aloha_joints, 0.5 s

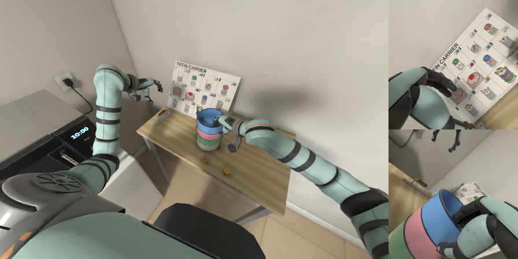R joints 53 31 -54 109 50 -62 48, 463 61 171, 25 28 -93, 58 72 37, 25, tips 12 20 104, 17 58 105, 3 58 105. L joints 25 33 22 115 79 -110 31, 494 366 253, 30 -6 -95, -93 20 -31, 56, tips 13 -5 104, 18 -73 105, 3 -74 105. Torso joints 354. Base. Head 20 47. Camera 84 28 592, 61 23 -75, 34 -94 -1
[0.439, 0.575, 0.389, 2.010, 1.383, -1.922, 0.533, 0.69, 0.013, -0.005, 0.104, 0.018, -0.073, 0.105, 0.003, -0.074, 0.105, 0.927, 0.534, -0.938, 1.905, 0.877, -1.074, 0.835, 0.31, 0.012, 0.020, 0.104, 0.017, 0.058, 0.105, 0.003, 0.058, 0.105, 0.354, 0.000, 0.000, 0.000, 0.349, 0.824]

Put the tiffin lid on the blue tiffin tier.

[0.439, 0.575, 0.389, 2.010, 1.383, -1.922, 0.533, 0.69, 0.013, -0.005, 0.104, 0.018, -0.073, 0.105, 0.003, -0.073, 0.105, 1.001, 0.557, -0.904, 1.941, 0.977, -1.156, 0.884, 0.53, 0.012, 0.010, 0.104, 0.017, 0.068, 0.105, 0.003, 0.069, 0.105, 0.354, 0.000, 0.000, 0.000, 0.347, 0.823]
